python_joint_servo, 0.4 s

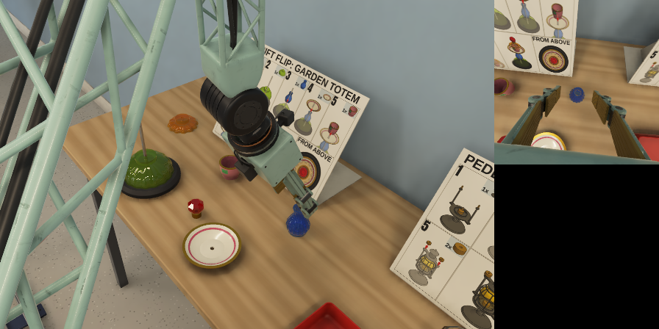R joints -5 47 128 -137 24 -7, 751 -34 122, 39 -24 -89, -53 -85 0, 85. Torso joints 228. Base. Camera 41 -187 807, 72 26 -64, 35 -94 1
arm.servo_j([-0.082, 0.819, 2.239, -2.397, 0.419, -0.118])
arm.gripper.move(0.085)
torso.move(0.228)
base.move(0.000, 0.000, 0.000)

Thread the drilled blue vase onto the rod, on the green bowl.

arm.servo_j([-0.069, 0.825, 2.234, -2.402, 0.430, -0.125])
